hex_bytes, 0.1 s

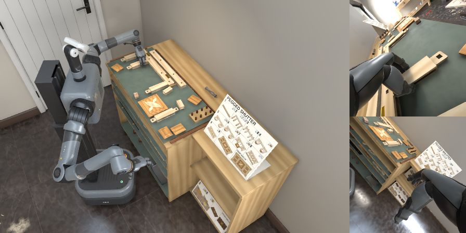R -188 1289 734, 1 100 -1, 67 0 74, 96, tips 17 -13 122, 29 106 123, 6 107 125, -18 107 121. L -276 1433 1785, 1 100 -2, -51 3 86, 35, tips 17 -20 123, 26 -72 125, 6 -72 125, -14 -43 56. Base. Camera 2294, 0 76 65, 100 0 0

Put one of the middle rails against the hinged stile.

8008008008008008000008008008008008008008008008008008008007FA802801800800800C90800800800800800800800800800800800800800800800
